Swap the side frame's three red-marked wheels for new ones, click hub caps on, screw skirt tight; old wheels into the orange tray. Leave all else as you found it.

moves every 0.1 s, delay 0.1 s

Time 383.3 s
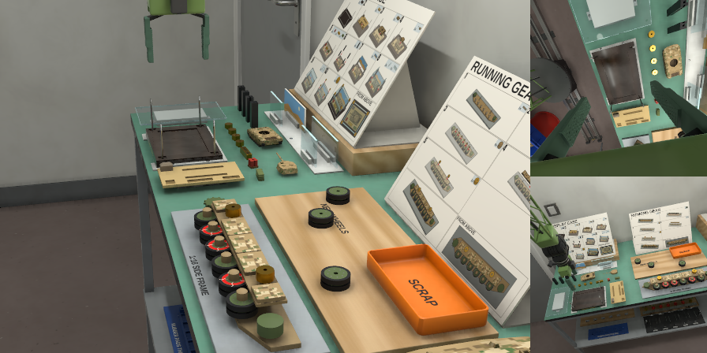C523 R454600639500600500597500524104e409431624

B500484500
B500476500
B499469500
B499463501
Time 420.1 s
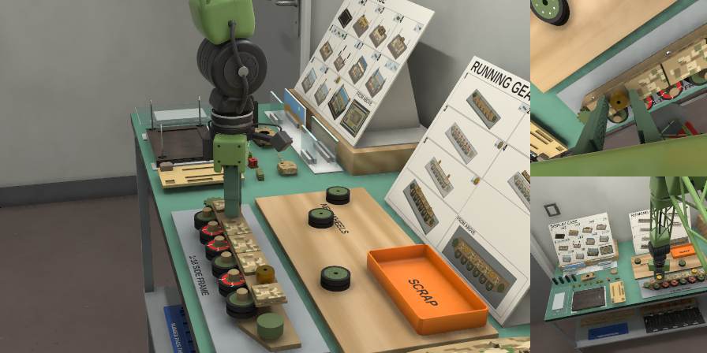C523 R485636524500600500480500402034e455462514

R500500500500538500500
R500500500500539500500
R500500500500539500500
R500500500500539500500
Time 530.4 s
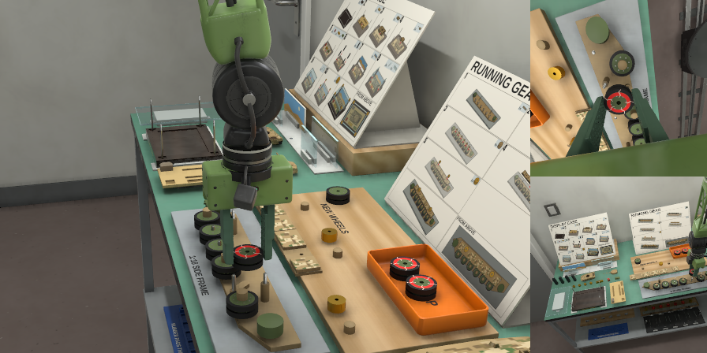C523 R493631477500600500403500477042e460457474

R550500492
R550501491
R550500491
R550500491
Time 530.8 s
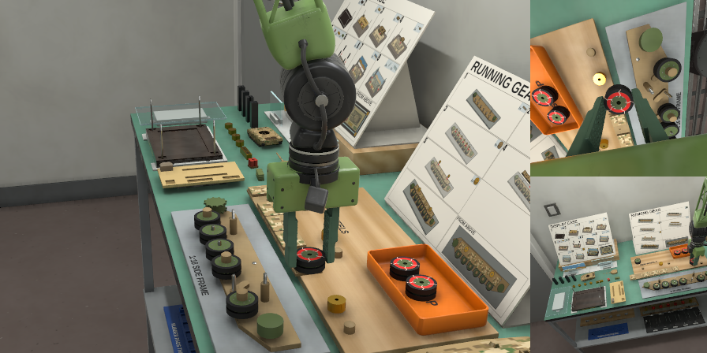C523 R514631473499600500403499477042e464464471

R550500491
R550501491
R549502491
R548506492
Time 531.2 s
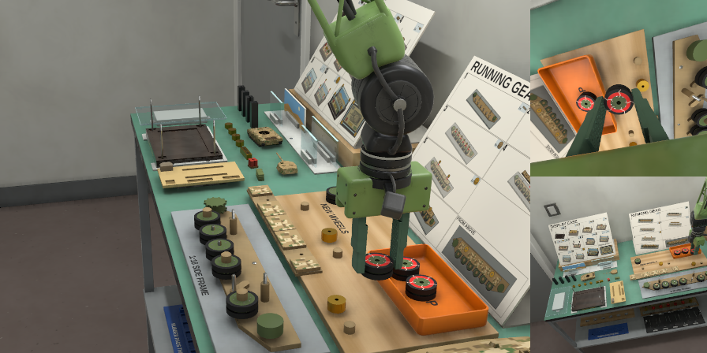C523 R539631468499600500403499477042e470478466

R540512493
R526521495
R513525498
R505524500
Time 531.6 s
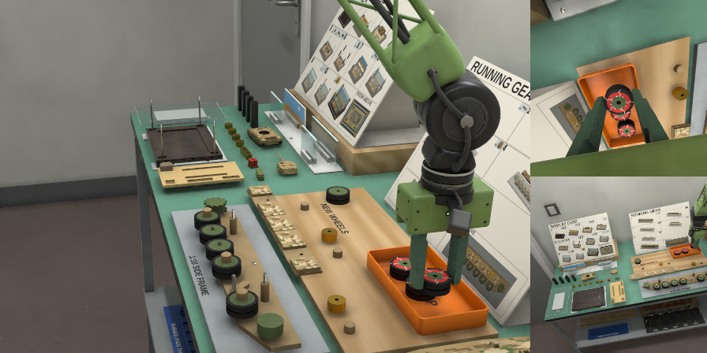C523 R554638465499600500403499477042e475493465

R501518500
R499512500
R500506500
hold
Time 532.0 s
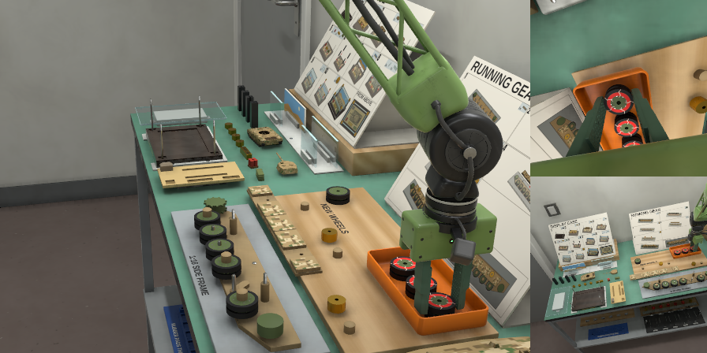C523 R555645465500600500403500477042e476497465

hold
R499500500500500500511
hold
hold
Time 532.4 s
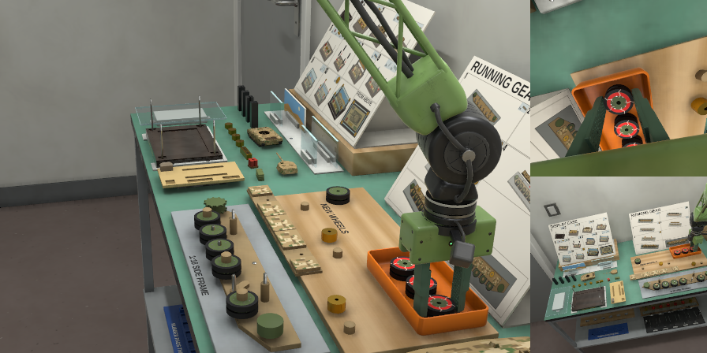C523 R555645465500600500403500477052e476497465

hold
R500499501
R500492501
R500485501
R498481505
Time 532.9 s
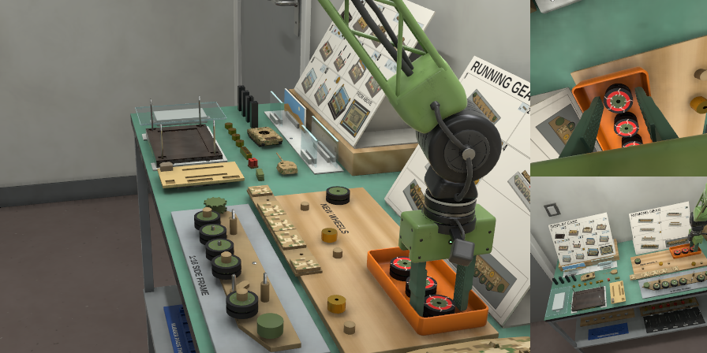C523 R555643465500600500403500477053e475496465

R496482513
R493488527
R491493538
R488498546
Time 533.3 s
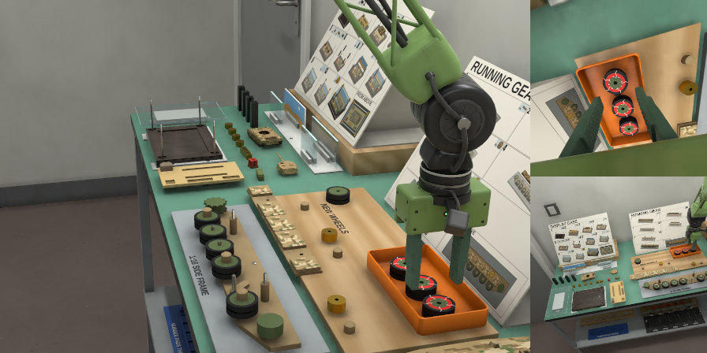C523 R552636474500600500403500477053e473488472

R487500549
R486500550
R487499550
R487499550
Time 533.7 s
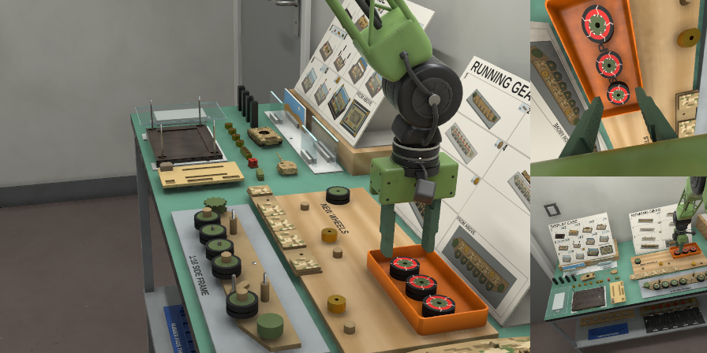C523 R547636496500600500403500477053e471485488

R487500550
R487500550
R487500550
R487500550
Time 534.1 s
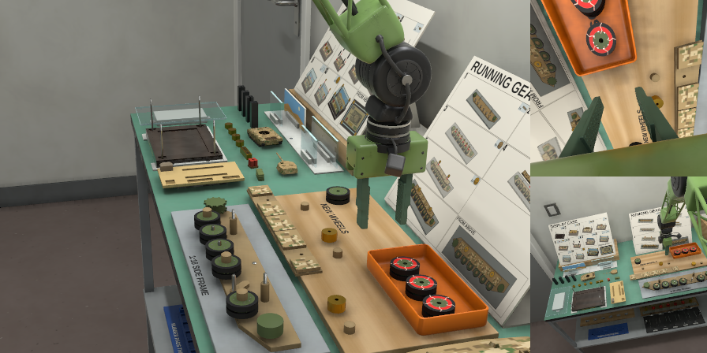C523 R541635518500600500403500477053e467484503

R487501550
R486500550
R486500549
R488501548
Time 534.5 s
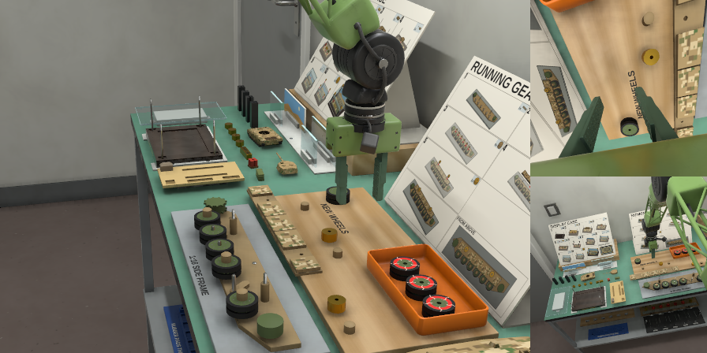C523 R535636540500600500403500477053e463485518

R489504544
R491508534
R494510521
R497510510
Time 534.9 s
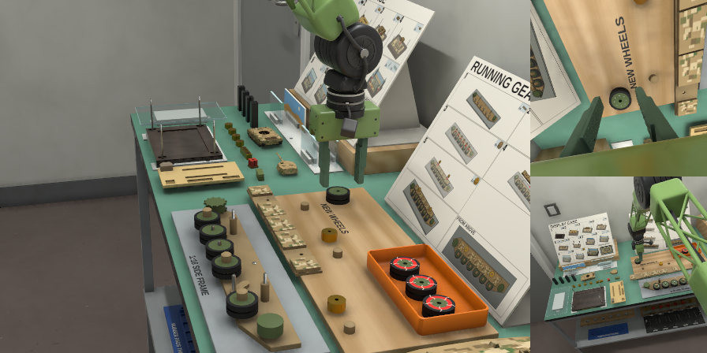C523 R531638558500600500403500477053e460488529

R499508504
hold
hold
hold
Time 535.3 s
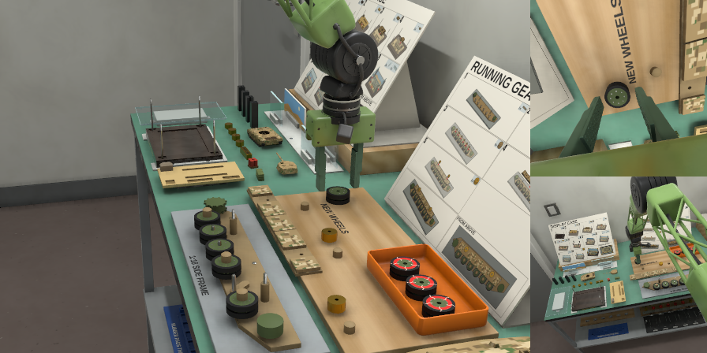C523 R530641559500600500403500477053e461490529

hold
R501503502
R502507503
R501510502
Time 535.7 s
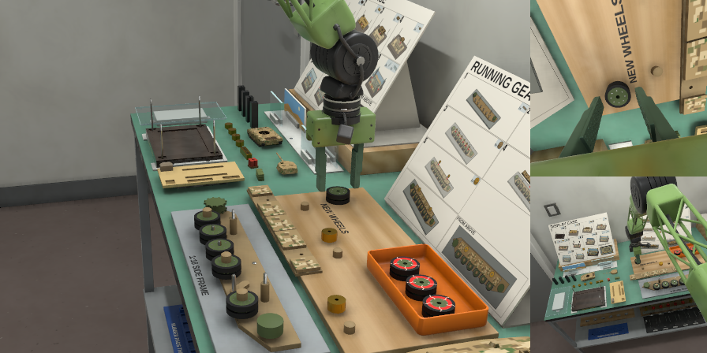C523 R531642560500600500403500477053e461492530

R500511501
R500508500
R500506500
hold
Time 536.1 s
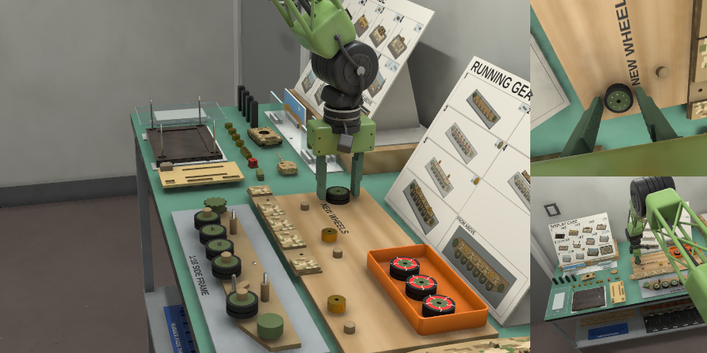C523 R531646560500600500403500477053e462495530

hold
hold
R500500500500500500460
R500500500500500500460
R500500500500500500460
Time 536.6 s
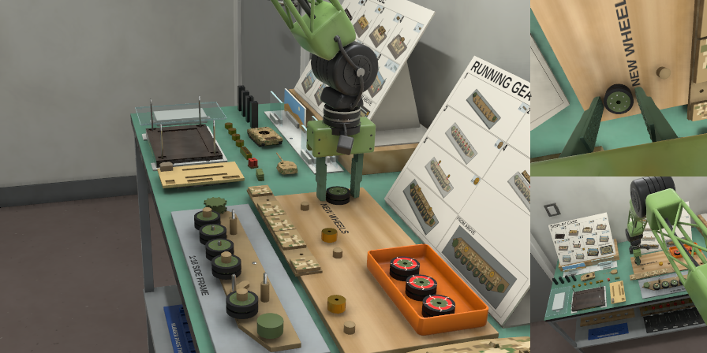C523 R531646560500600500403500477043e462495530

R500500500500500500460
R500500500500500500490
R500500500500500500490
R500496500500500500490
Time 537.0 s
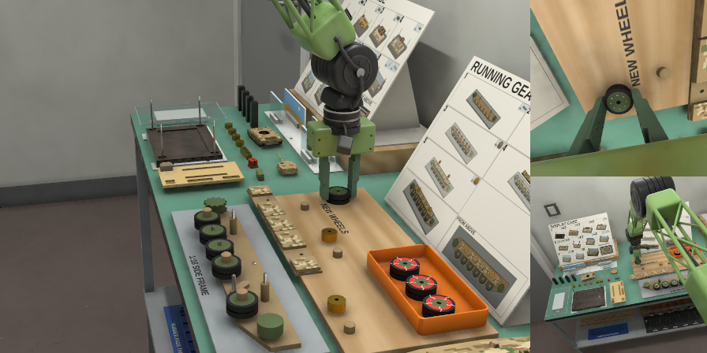C523 R531646560500600500403500477041e462495530

R500488500
R499479498
R497471494
R492471485
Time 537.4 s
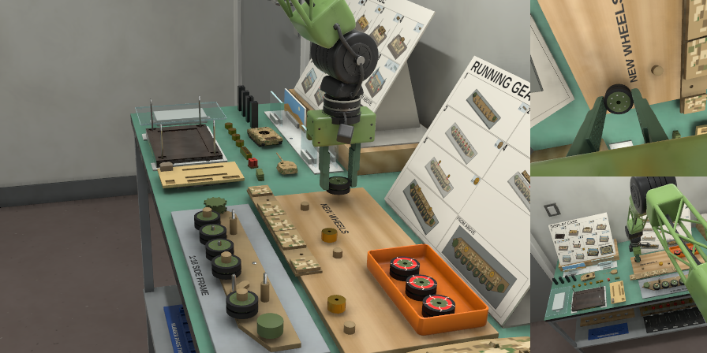C523 R530637559500600500403500477041e460487529

R485478473
R481488464
R478495458
R476498456
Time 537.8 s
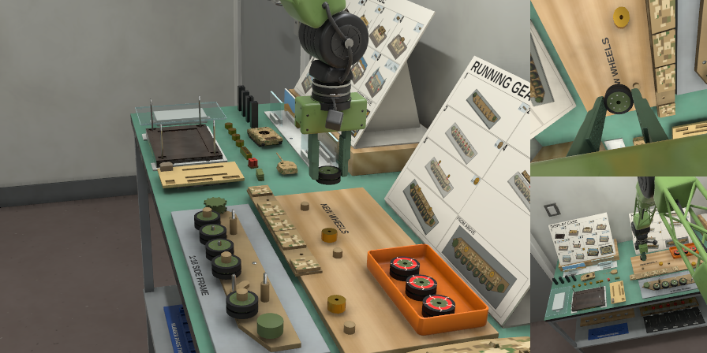C523 R522631544500600500403500477041e458474520

R476499454
R475500455
R476500455
R476500455
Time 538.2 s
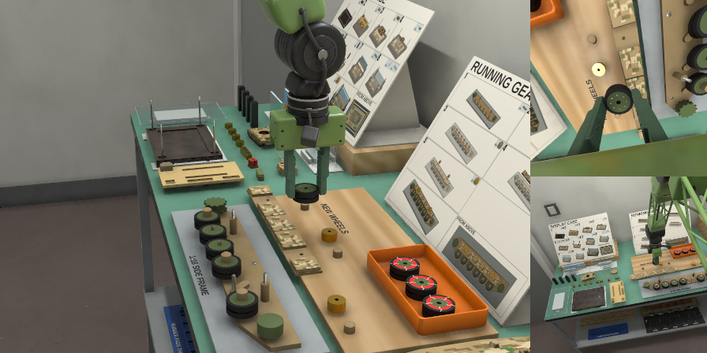C523 R511631524500600500403500477041e458466508

R476500455
R476500455
R476500455
R476500455
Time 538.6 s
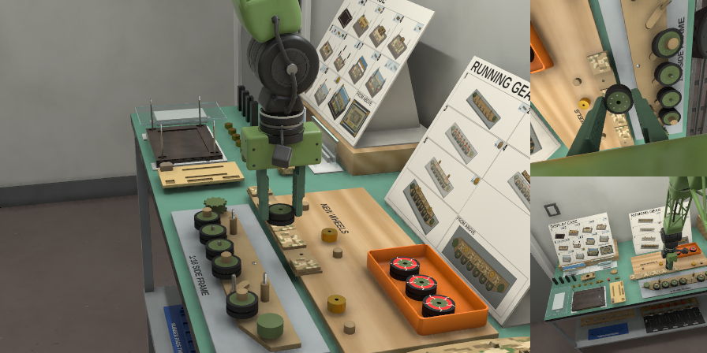C523 R502631507500600500403500477041e459461499

R475499455
R476500456
R478503458
R482506466
